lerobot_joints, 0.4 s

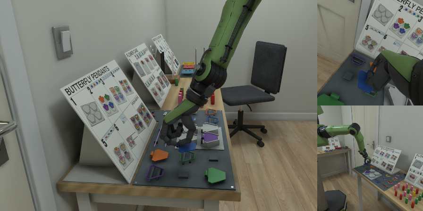R joints -57 108 105 -15 126, 409 -429 56, -4 19 -98, 96 -26 -9, 0, tips 18 39 106, 18 58 107, 7 44 67, -10 42 59. Torso joints 709. Base. Camera 497 256 421, -5 -94 -32, -100 7 -6
{"j1.pos": -57.2, "j2.pos": 107.5, "j3.pos": 104.8, "j4.pos": -15.3, "j5.pos": 126.5, "grip.pos": 0, "thumb_x.pos": 18.3, "thumb_y.pos": 39.4, "thumb_z.pos": 106.1, "index_x.pos": 18.4, "index_y.pos": 58.2, "index_z.pos": 107.5, "middle_x.pos": 6.7, "middle_y.pos": 44.1, "middle_z.pos": 67.3, "ring_x.pos": -10.0, "ring_y.pos": 41.8, "ring_z.pos": 59.4, "t1.pos": 709.3, "forward.pos": 0.0, "left.pos": 0.0, "turn_left.pos": 0.0}

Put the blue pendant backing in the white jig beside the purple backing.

{"j1.pos": -58.4, "j2.pos": 99.2, "j3.pos": 86.6, "j4.pos": 6.8, "j5.pos": 117.1, "grip.pos": 1, "thumb_x.pos": 18.1, "thumb_y.pos": 42.4, "thumb_z.pos": 104.1, "index_x.pos": 18.9, "index_y.pos": 54.6, "index_z.pos": 106.1, "middle_x.pos": 6.7, "middle_y.pos": 44.1, "middle_z.pos": 65.7, "ring_x.pos": -10.0, "ring_y.pos": 42.3, "ring_z.pos": 57.9, "t1.pos": 710.1, "forward.pos": 0.0, "left.pos": 0.0, "turn_left.pos": 0.0}
